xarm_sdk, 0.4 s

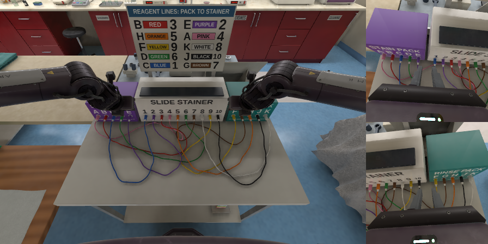R 604 -225 189, 57 0 -82, 0 -100 0, 24. L 603 235 189, 57 0 -82, 1 -100 0, 24. Base. Head 0 50. Camera 134 0 663, 64 0 -77, 0 -100 0
right.set_servo_cartesian([603.9, -224.6, 189.3, 180.0, -34.7, -0.1])
right.set_gripper_position(186)
left.set_servo_cartesian([603.1, 235.3, 189.4, 179.8, -34.9, 0.5])
left.set_gripper_position(187)
base.move(0.0, 0.0, 0.0)
head.move(-0.1, 50.1)

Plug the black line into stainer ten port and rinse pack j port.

finish()
